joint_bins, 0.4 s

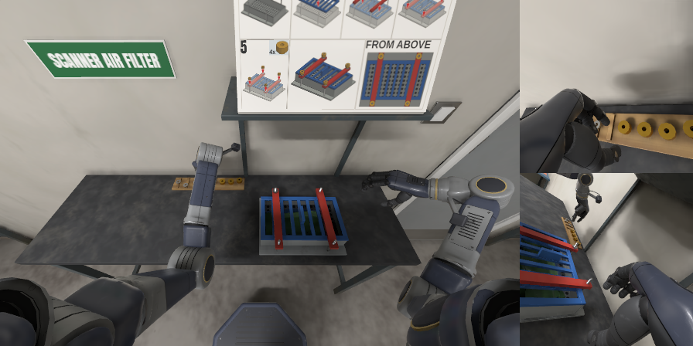R joints 63 38 -20 77 76 -106 -73, 453 -378 181, 21 31 -93, 53 76 38, 65, tips 15 7 124, 21 86 126, 4 87 125, -12 87 122, -28 89 109. L joints -15 36 10 74 -29 -80 37, 613 200 101, 0 0 -100, -82 -57 1, 19, tips 15 -23 124, 15 -71 126, 7 -43 74, -10 -40 66, -21 -39 60. Torso joints 686. Base. Head 0 49. Camera 112 -1 685, 66 0 -75, 0 -100 0

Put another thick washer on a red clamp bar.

128 128 128 128 128 128 128 171 128 128 128 128 128 128 128 128 128 128 128 128 128 128 128 144 142 135 96 108 135 160 51 128 128 128 128 128 128 128 128 128 128 128 128 128 128 128 128 128 128 128 128 128
